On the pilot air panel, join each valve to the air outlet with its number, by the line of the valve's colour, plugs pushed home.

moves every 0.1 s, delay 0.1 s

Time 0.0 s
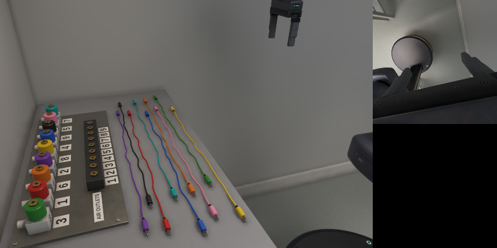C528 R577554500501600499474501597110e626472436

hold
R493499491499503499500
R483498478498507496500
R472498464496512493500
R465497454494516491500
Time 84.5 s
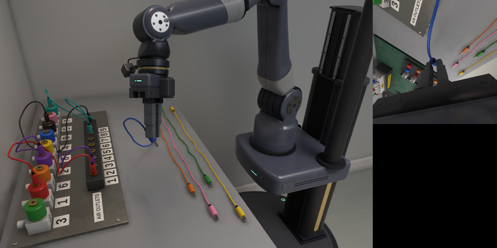C528 R479579391498593462535536586011e549508459

R463494531508483522500
R461501532509483522500
R460507532509483522500
R459510532508483522500
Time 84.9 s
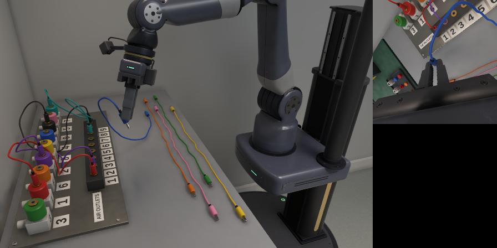C528 R462576405476592470499530595011e549507462

R458512533508483522500
R459515532508483521500
R462518529507484520500
R473525520505489515500
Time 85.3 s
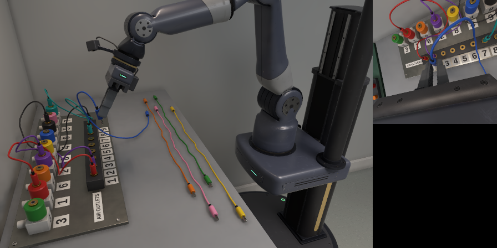C528 R443582418455584472466513593011e546508464

R484530511503494509500
R493531504502497505500
R497530501
R499528500500499501500
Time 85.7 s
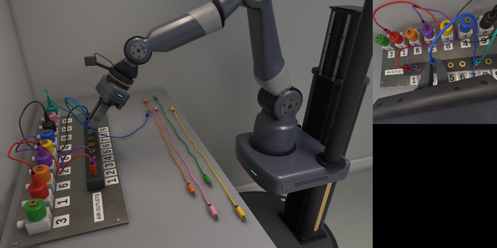C528 R435594424445578470453501588011e540511464

R499524500500499501500
R500514500
hold
hold
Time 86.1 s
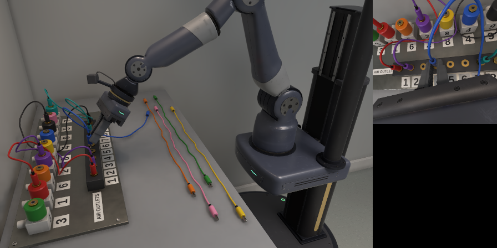C528 R434604424444577470452500588011e535513463

hold
R500502501
R500504501
R501506501
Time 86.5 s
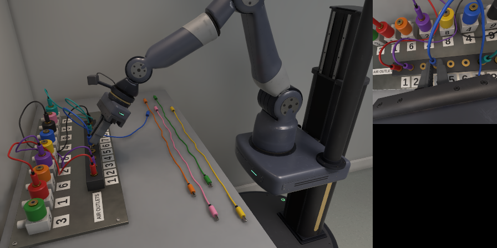C528 R434605424444577470452500588011e535513463

R501506500
R500509500
R500512501
R500514501
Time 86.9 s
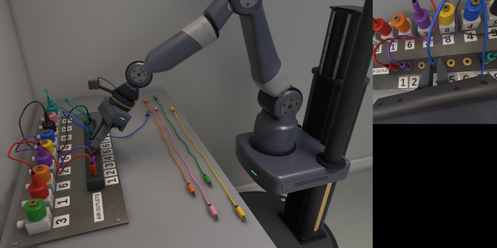C528 R434608424444577470452500588011e533514462

R500516501
R500515501501500499500
R500511501
R500505501
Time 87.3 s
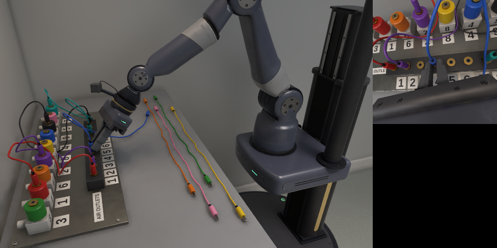C528 R434609424443576469452500588011e532514462

R500498501
R500497501
hold
hold
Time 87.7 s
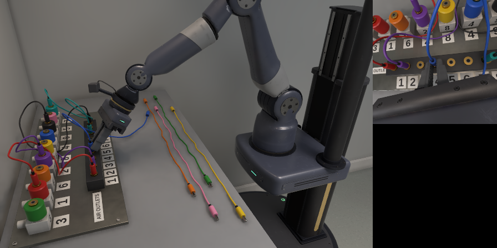C528 R434609424445578470452500588011e532514462

R500497501500500501510
hold
hold
hold
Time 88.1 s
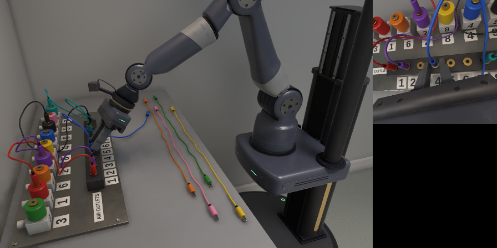C528 R434609424444577470452500588021e533514462

R506493503501500499500
R515480508503498499500
R524468513505496498500
R529459517507495497500
